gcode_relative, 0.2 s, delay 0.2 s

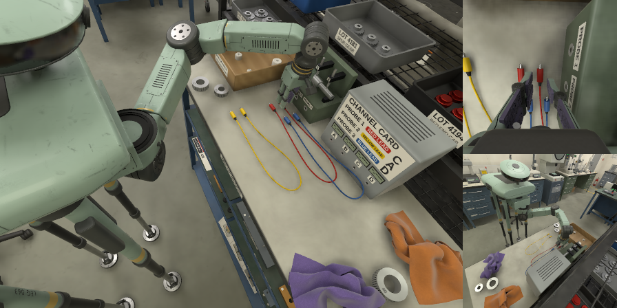R 753 29 42, 1 12 -99, 99 -10 0, 26. Base. Camera 222 -391 651, 33 44 -84, 85 -52 6

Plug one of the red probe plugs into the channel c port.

G91 G1 X0.3 Y0.3 Z-7.6
